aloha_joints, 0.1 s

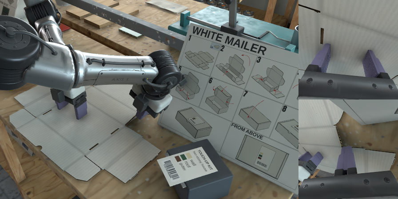R joints 57 17 -79 53 84 -79 -24, 559 -119 66, -30 20 -93, 77 -52 -36, 0. L joints 15 0 -59 88 13 -96 122, 329 -71 15, 0 0 -100, 89 -46 0, 72. Torso joints 543. Base. Camera 660 -737 604, -11 78 -62, 99 13 0
[0.265, -0.004, -1.025, 1.535, 0.225, -1.678, 2.131, 0.77, 0.989, 0.298, -1.386, 0.922, 1.474, -1.382, -0.426, 0.00, 0.543, 0.000, 0.000, 0.000]

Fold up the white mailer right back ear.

[0.259, -0.002, -1.029, 1.514, 0.221, -1.652, 2.131, 0.77, 0.965, 0.338, -1.434, 1.093, 1.437, -1.337, -0.291, 0.00, 0.542, 0.000, 0.000, 0.000]
